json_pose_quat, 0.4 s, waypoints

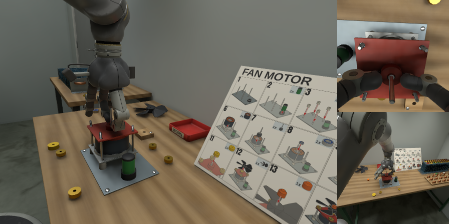R 447 -408 901, 1 3 -100, 13 99 3, 24, tips 0 -27 158, 30 107 170, 0 20 160, -30 108 170. Camera 223 -852 1111, 66 67 -33, 73 -69 5
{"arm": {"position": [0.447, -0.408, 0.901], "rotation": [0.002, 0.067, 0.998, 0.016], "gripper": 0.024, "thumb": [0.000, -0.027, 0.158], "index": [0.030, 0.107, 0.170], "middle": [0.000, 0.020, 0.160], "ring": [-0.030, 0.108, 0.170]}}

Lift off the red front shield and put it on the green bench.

{"arm": {"position": [0.447, -0.408, 0.912], "rotation": [0.002, 0.067, 0.998, 0.017], "gripper": 0.009, "thumb": [0.000, -0.016, 0.153], "index": [0.030, 0.100, 0.174], "middle": [0.000, 0.004, 0.152], "ring": [-0.030, 0.107, 0.170]}}
